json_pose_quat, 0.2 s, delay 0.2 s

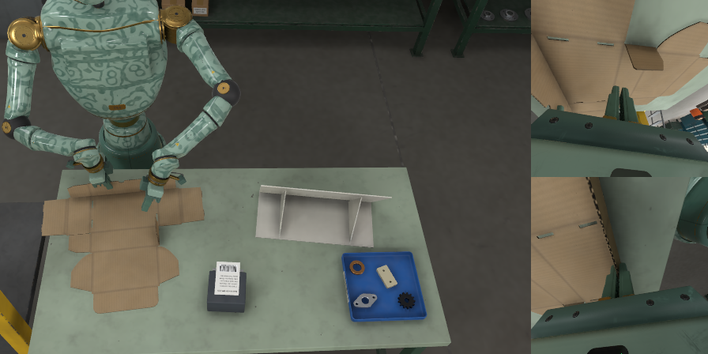R 404 -53 61, 1 21 -98, -100 1 0, 3. L 539 71 103, 24 -41 -88, 96 -3 28, 4. Base. Camera 1564 184 1699, -56 16 -81, 18 98 7
{"right": {"position": [0.404, -0.053, 0.061], "rotation": [0.077, -0.699, 0.708, 0.074], "gripper": 0.003}, "left": {"position": [0.539, 0.071, 0.103], "rotation": [0.242, 0.715, 0.654, -0.051], "gripper": 0.004}, "base": [0.000, 0.000, 0.000]}

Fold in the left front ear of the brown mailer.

{"right": {"position": [0.404, -0.053, 0.060], "rotation": [0.071, -0.701, 0.706, 0.073], "gripper": 0.000}, "left": {"position": [0.448, 0.118, 0.106], "rotation": [0.105, 0.721, 0.684, -0.026], "gripper": 0.014}}
